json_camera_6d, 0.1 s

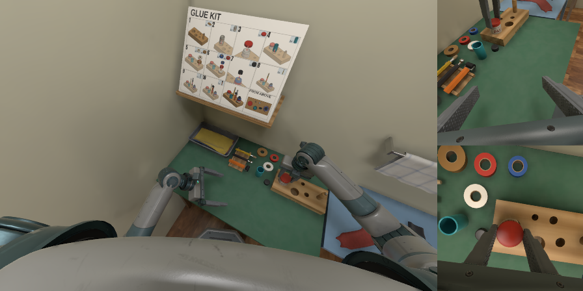R 345 164 764, 5 50 86, 88 39 -28, 51. L 17 203 692, 76 32 57, 10 81 -58, 127. Base. Head 6 54. Camera 800, 0 -58 -81
{"right": {"position": [0.345, 0.164, 0.764], "rotation": [0.474, -0.773, 0.422, 0.879, 0.386, -0.280], "gripper": 0.051}, "left": {"position": [0.017, 0.203, 0.692], "rotation": [0.643, -0.496, -0.583, 0.097, 0.809, -0.580], "gripper": 0.127}, "base": [0.000, 0.000, 0.000], "head": [0.099, 0.947]}

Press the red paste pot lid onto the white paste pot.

{"right": {"position": [0.346, 0.169, 0.770], "rotation": [0.474, -0.773, 0.422, 0.879, 0.387, -0.278], "gripper": 0.043}, "left": {"position": [0.017, 0.203, 0.693], "rotation": [0.644, -0.496, -0.583, 0.097, 0.808, -0.581], "gripper": 0.127}, "base": [0.000, 0.000, 0.000], "head": [0.099, 0.947]}
